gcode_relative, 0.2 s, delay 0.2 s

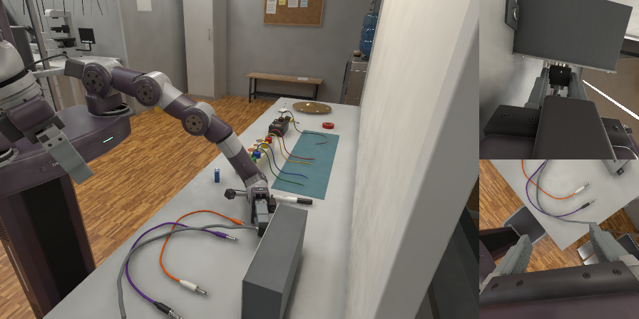R 354 -202 320, 19 30 -94, 88 -47 3, 94. L 623 67 60, 40 -92 0, 1 0 100, 33. Camera 775 -508 553, -32 83 -45, 93 37 2

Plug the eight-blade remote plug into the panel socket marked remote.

T1 G91 G1 X0.7 Y-0.2 Z0.0
T2 G91 G1 X2.4 Y-0.9 Z-0.3 A0.0 B0.0 C0.0 S23.1
